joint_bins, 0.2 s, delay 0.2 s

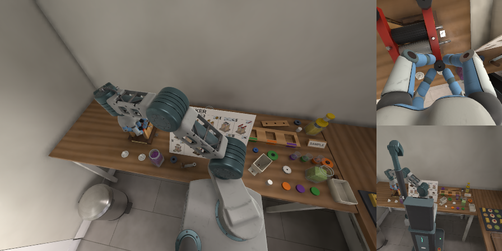R joints -26 -54 43 67 28 73 -161, 364 504 162, 12 -12 -99, -83 -56 -3, 28, tips 0 -24 156, 24 0 157, 0 23 157, -23 0 156. Torso joints 586. Base. Head 10 55. Camera 10 177 767, 56 10 -82, 17 -98 0

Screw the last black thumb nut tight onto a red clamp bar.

139 126 128 129 94 122 151 56 128 127 128 128 128 128 128 129 128 127 128 128 128 128 128 128 128 128
